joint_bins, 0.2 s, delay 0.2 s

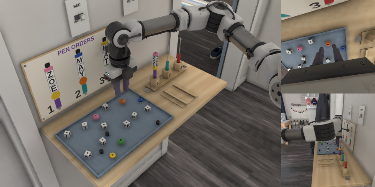R joints 27 100 -88 99 -80 90 -107, 718 199 64, 0 0 -100, -2 -100 0, 29. Torso joints 558. Camera 170 684 670, 52 -56 -65, -73 -68 -1

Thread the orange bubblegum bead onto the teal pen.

128 124 123 129 123 123 129 67 128
